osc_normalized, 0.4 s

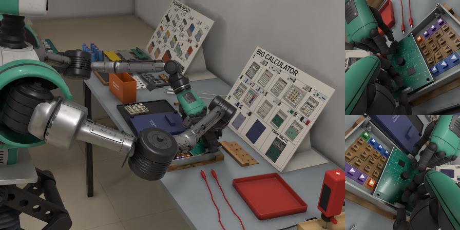R 613 -70 842, 18 -2 -98, 11 99 0, 5, tips 17 33 106, 18 61 108, 6 45 69, -10 41 61, -21 40 55. L 612 57 843, 18 2 -98, -12 99 -1, 3, tips 17 -33 106, 18 -61 108, 7 -42 70, -10 -41 61, -22 -41 55. Base. Camera -77 -1232 1618, 39 81 -44, 91 -41 5

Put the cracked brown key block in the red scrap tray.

[0.002, -0.068, 0.135, 0.000, 0.000, 0.000, 0.90, 0.000, 0.000, 0.000, 0.000, 0.000, 0.000, 0.000, -0.003, 0.016, 0.001, 0.000, 0.015, -0.001, 0.000, 0.009, 0.001, 0.071, 0.141, 0.000, 0.000, 0.000, 0.93, 0.000, 0.000, 0.000, 0.000, 0.000, 0.000, 0.000, 0.001, 0.009, 0.000, 0.000, 0.015, 0.007, 0.010, 0.022, 0.000, 0.000, 0.000]
